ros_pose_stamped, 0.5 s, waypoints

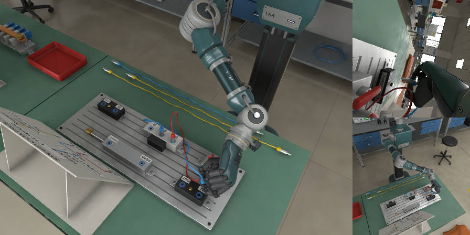R 731 78 100, 62 -61 -49, 71 71 2, 2, tips 18 34 106, 18 57 108, 7 45 62, -10 43 56, -22 42 50. Base. Camera 1082 217 782, -56 -35 -75, -56 83 3
pose: {position: {x: 0.7307, y: 0.0783, z: 0.1000}, orientation: {x: 0.334, y: 0.797, z: -0.186, w: 0.467}}
gripper: {position: 0.0018}
thumb: {thumb_x: 0.0183, thumb_y: 0.0343, thumb_z: 0.1058}
index: {index_x: 0.0184, index_y: 0.0570, index_z: 0.1079}
middle: {middle_x: 0.0066, middle_y: 0.0451, middle_z: 0.0621}
ring: {ring_x: -0.0103, ring_y: 0.0433, ring_z: 0.0560}
little: {little_x: -0.0218, little_y: 0.0418, little_z: 0.0504}
base: {forward: 0.0000, left: 0.0000, turn_left: 0.000}

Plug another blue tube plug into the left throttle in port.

pose: {position: {x: 0.7313, y: 0.0773, z: 0.0909}, orientation: {x: 0.333, y: 0.795, z: -0.187, w: 0.470}}
gripper: {position: 0.0002}
thumb: {thumb_x: 0.0183, thumb_y: 0.0398, thumb_z: 0.1033}
index: {index_x: 0.0194, index_y: 0.0510, index_z: 0.1049}
middle: {middle_x: 0.0066, middle_y: 0.0452, middle_z: 0.0621}
ring: {ring_x: -0.0101, ring_y: 0.0431, ring_z: 0.0557}
little: {little_x: -0.0212, little_y: 0.0414, little_z: 0.0506}
